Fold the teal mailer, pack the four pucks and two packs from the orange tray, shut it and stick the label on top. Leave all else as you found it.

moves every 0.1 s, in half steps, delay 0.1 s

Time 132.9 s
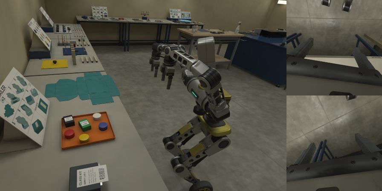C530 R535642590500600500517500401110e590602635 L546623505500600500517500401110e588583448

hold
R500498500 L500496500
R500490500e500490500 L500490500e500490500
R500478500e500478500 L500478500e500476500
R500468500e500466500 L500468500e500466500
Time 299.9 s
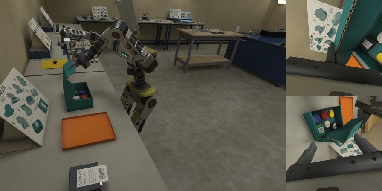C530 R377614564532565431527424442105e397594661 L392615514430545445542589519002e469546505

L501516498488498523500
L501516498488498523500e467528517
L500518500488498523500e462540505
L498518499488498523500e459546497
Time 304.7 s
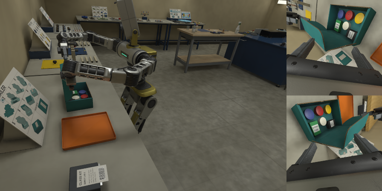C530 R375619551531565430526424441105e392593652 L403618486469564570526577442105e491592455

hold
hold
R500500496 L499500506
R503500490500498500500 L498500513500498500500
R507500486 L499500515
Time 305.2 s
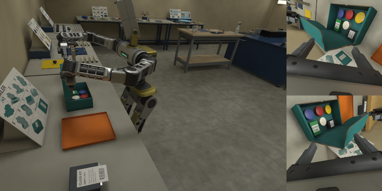C530 R375619550531565430526424441105e391593651 L402618487469564570527577442105e491592455

R512500486 L498500517
R515500488 L503500521
R522500488 L507500526
R522500488 L506500528
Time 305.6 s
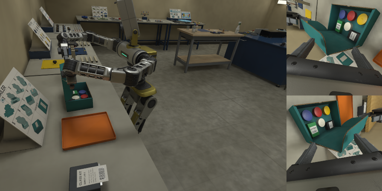C530 R378619547532565431527424441105e391593650 L403619491468564570527577442105e492592455

R519500485 L502500528
R505504473500504500500 L484504523500496500500
R491508464500506500500 L467506517500494500500
R489506474498506499500 L473506509500494500500
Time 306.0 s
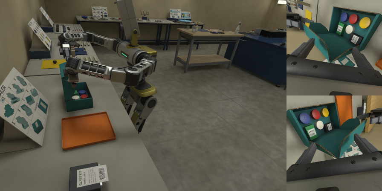C530 R380619543530565430526424441105e389593647 L401619497467565569528576442105e490592456

hold
hold
R502500501500500500500
R497500496500502500500 L496500500502498501500
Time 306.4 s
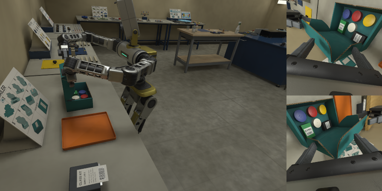C530 R379620540529564429525423441105e389593646 L399619497466565568529576442105e489592456

R488500485500514500500 L480500499502486501500
R475500474500530500500 L464500500500470500500e502486501
R476500477502536501500 L467500499496464498500e509476500
R483500485504536500500 L479500498496464498500e517474497
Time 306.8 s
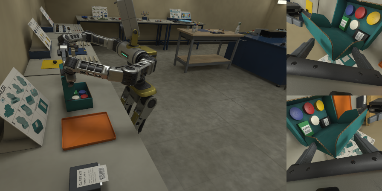C530 R376620537518565426516424437105e389591645 L394619497456565562537576447105e490589456

R487502491506538501500 L485502495497462496500
R487502491506536501500 L485502495496464496500
R488504492509532500500e501470489 L486504497493468492500
R488506492513528497500e499466479 L487506498492472489500
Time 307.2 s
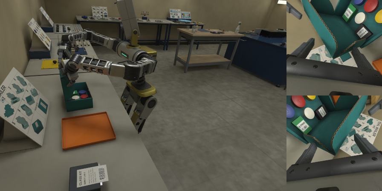C530 R373620535498569428499428431105e390585645 L390620496444569546553572456105e491582457

R488506492514526498500 L488506496493474487500
R488506492517524497500 L487506498491476487500
R491508491520516497500 L487508500489484481500
R494510490525508495500 L487510503487494478500
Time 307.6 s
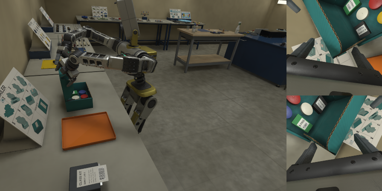C530 R370621533487578438484437424105e389579638 L388621495444577530568563463105e487575461

R496512489528504494500 L488512505488498476500
R498512490526502493500 L491512504488498476500
R500514491528496494500 L493514505486504475500
R505514491530490495500 L495514511486512475500
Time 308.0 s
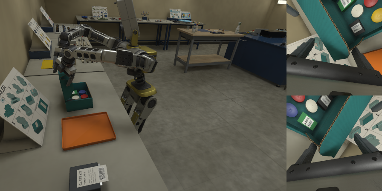C530 R370623532489589455480454414105e388575626 L386623496459589521578546459105e477572469

R506514492529486492500 L496514512487514473500
R512514495528484494500 L503514513486516475500
R529510501521480495500 L519510521488520483500
R545506509513476497500 L535506529494524490500
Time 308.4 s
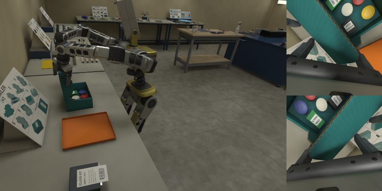C530 R371626530496597474488474404105e388574615 L386626498478597514580526446105e469571476

R546508512505484498500e503492508 L538508526498516495500
R538516513501494498500 L535516520
R534526513 L530526515e519494485
R531530514 L530530515
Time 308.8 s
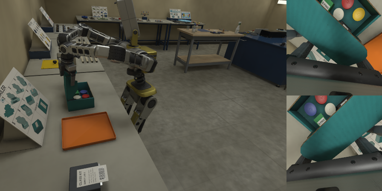C530 R380629533499598478498478403105e388573617 L394629503483597514575522438105e472570473

R529536513 L529536514
R528540512 L528540512
R526544511 L524542510
R521548511 L521544511
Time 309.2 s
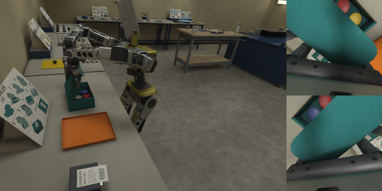C530 R386636536499597477497477403105e387576620 L400637506483597514575522438105e475571470

R518550509 L516546508
R514550507 L512548506
R509550505 L507548504
R507548504 L505546503e493512501
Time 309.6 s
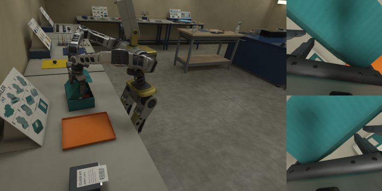C530 R390646538499597477497477403105e386580621 L404646508483597514575522438105e475575468

R504532502 L502530501
hold
hold
hold
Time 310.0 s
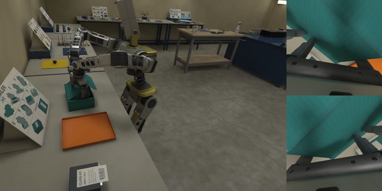C530 R391651538500597477497477403105e386582621 L404651508483597515575523438105e475575469

L506470488
L516438477
L533414488499502502500
L551410506495506502460
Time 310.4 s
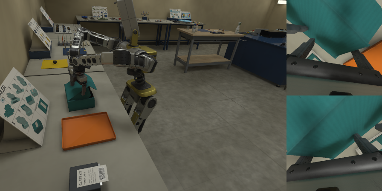C530 R391651538500597477497477403105e386582621 L408640505482597514575523438105e481571466

L564436524478522507460e545442505
L570468535462538512460e533438519
L573488542454546515460
L569496542457546514460
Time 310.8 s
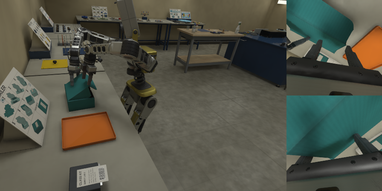C530 R391651538500597477497477403105e386582621 L423631512475597496556511418059e489558469

L553520538470532510460
L536544531485516503472
L516552522
L501548512498502499500e469508513
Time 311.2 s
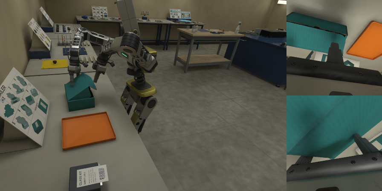C530 R391651538500597477497477403105e386582621 L431638519469594486541500409000e486555473

Re501494494 L496538504500500500500e477508511
R498506499 L494526499
L489522495
L486524493
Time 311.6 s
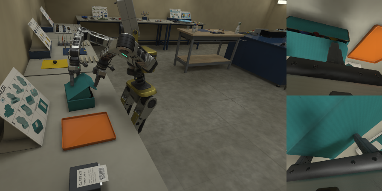C530 R391651538500597477498477403105e386581621 L430644519469594486541500409000e481557475

R498506499 L482524491
R500506500 L480520490
R500506500 L479516489
L479514489
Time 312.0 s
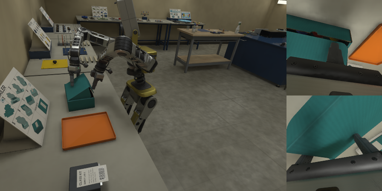C530 R391652538500597476498476403105e386581621 L426649518469594486541500409000e478560474

R498506499 L480510490
R498508499 L483508494
R497510501509496500500 L496510498
R496512503515492501500 L507514504
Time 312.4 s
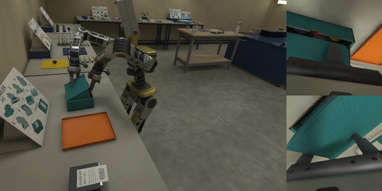C530 R391652538500597478499478403105e386581620 L423651516469594486541500409000e477562474

R495514502520490501500 L512516504
R493514501522488500500 L512514504
R491510500524486501500 L509508505
R490506502523486503500 L507502504
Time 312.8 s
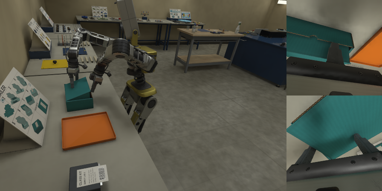C530 R390654538501600490508490401106e386581613 L426654517469594486541500409000e476563474

R491506500523488503500 L511484505
R493506501521490502500 L508466502e520474501
R493508501517492502500 L480476481
R493512501514492503500 L451496464
